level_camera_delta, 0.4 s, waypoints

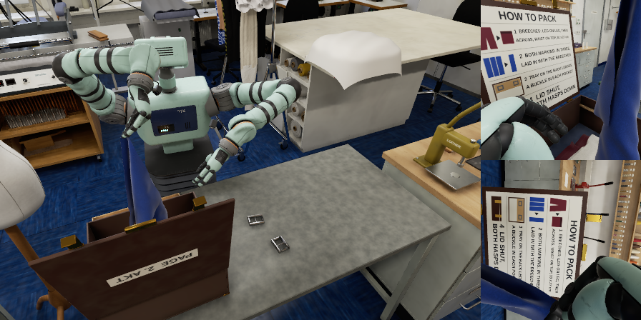R -289 409 656, -57 71 -42, 60 0 -80, 0, tips 5 44 102, 15 23 96, 2 48 109. L -143 614 728, -71 70 2, 6 3 100, 45, tips 13 -11 104, 18 -68 105, 3 -68 105. Base. Camera 935, -1 61 80, 100 2 0

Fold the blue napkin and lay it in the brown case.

R500501499t512530481i499493495m503477487 L477512487501484527501t500500500i500500500m500501500 B500500500
